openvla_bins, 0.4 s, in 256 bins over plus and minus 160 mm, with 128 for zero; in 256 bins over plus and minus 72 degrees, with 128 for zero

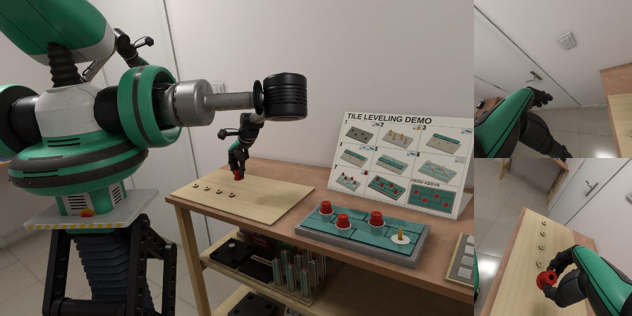R 8 50 1166, 12 95 29, -47 -20 86, 18, tips 15 30 124, 24 65 125, 5 61 124, -11 43 56, -22 41 51. L -361 -287 1322, 14 94 33, -18 35 -92, 96, tips 15 12 123, 21 -106 124, 4 -106 125, -13 -107 122, -28 -104 102. Base. Camera 1412, -13 -93 -33

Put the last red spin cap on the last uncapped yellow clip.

191 123 89 130 135 130 9 128 128 128 128 128 128 128 128 128 128 128 128 128 128 128 128 128 128 128 128 128 255 128 128 128 128 128 128 128 128 128 128 128 128 128 128 128 128 128 128
